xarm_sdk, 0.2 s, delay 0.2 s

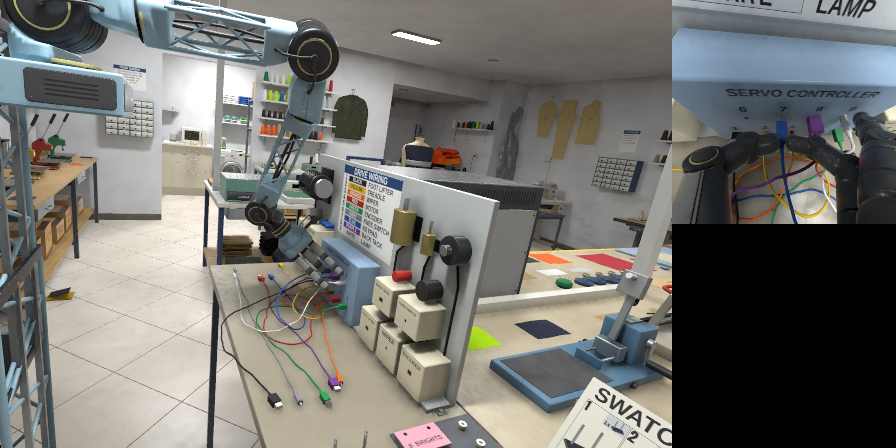R 714 61 133, 73 -14 -67, -12 -99 8, 7, tips 0 -18 159, 30 98 175, 0 12 162, -30 95 177. Base. Camera 230 -982 565, 43 87 -24, 90 -41 11
arm.set_servo_cartesian([713.5, 61.1, 133.2, 172.9, -47.3, -1.7])
arm.set_gripper_position(37)
arm.move_thumb(0.0, -17.9, 158.7)
arm.move_index(30.3, 98.1, 175.5)
arm.move_middle(0.0, 12.0, 161.7)
arm.move_ring(-30.3, 94.9, 176.6)
base.move(0.0, 0.0, 0.0)

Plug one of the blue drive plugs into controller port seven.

arm.set_servo_cartesian([718.1, 59.8, 133.1, 170.3, -47.5, -0.7])
arm.set_gripper_position(0)
arm.move_thumb(0.0, 2.1, 144.2)
arm.move_middle(0.0, -18.5, 138.8)
arm.move_ring(-30.3, 94.6, 176.7)
base.move(0.1, 0.0, 0.0)
